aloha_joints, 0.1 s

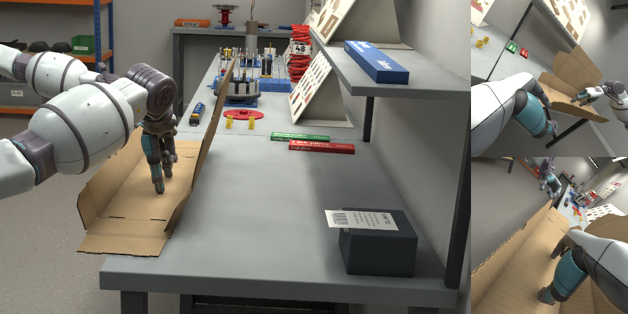R joints 68 30 -46 105 66 -75 -39, 660 3 762, 13 0 -99, 3 100 0, 54, tips 20 6 153, 20 108 154, 9 54 91. L joints -1 55 12 109 134 -43 -11, 510 350 793, -2 -95 -31, -100 2 0, 21, tips 21 -29 153, 22 -85 155, 9 -54 93. Torso joints 389. Base. Camera 867 -1323 1221, -3 96 -29, 100 5 4
[-0.012, 0.960, 0.211, 1.902, 2.339, -0.750, -0.196, 0.18, 0.021, -0.029, 0.153, 0.022, -0.085, 0.155, 0.009, -0.054, 0.093, 1.193, 0.520, -0.808, 1.840, 1.150, -1.306, -0.680, 0.46, 0.020, 0.006, 0.153, 0.020, 0.108, 0.154, 0.009, 0.054, 0.091, 0.389, 0.000, 0.000, 0.000]

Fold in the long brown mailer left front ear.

[-0.001, 0.961, 0.199, 1.898, 2.336, -0.746, -0.194, 0.18, 0.022, -0.029, 0.154, 0.022, -0.087, 0.155, 0.009, -0.054, 0.093, 1.180, 0.519, -0.813, 1.818, 1.154, -1.291, -0.705, 0.43, 0.022, 0.008, 0.154, 0.022, 0.107, 0.155, 0.009, 0.054, 0.091, 0.388, 0.000, 0.000, 0.000]
